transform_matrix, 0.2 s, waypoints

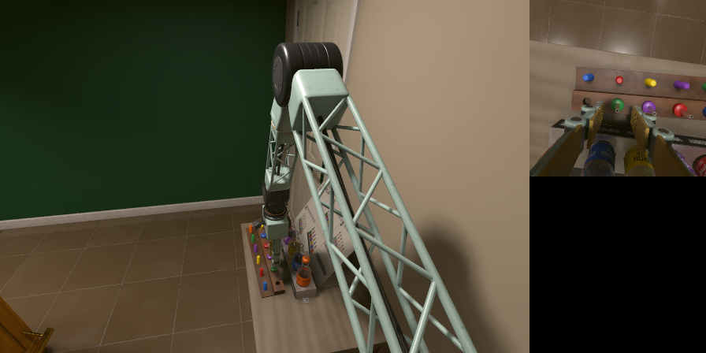R 792 35 110, 0 0 -100, 100 0 0, 50. Base. Camera 69 195 967, 84 -14 -52, -16 -99 0
matrix: 0.002 1.000 -0.005 0.792 1.000 -0.002 -0.003 0.035 -0.003 -0.005 -1.000 0.110; gripper: 0.050
base: 0.000 0.000 0.000

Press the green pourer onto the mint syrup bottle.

matrix: 0.002 1.000 -0.001 0.791 1.000 -0.002 -0.003 0.034 -0.003 -0.001 -1.000 0.081
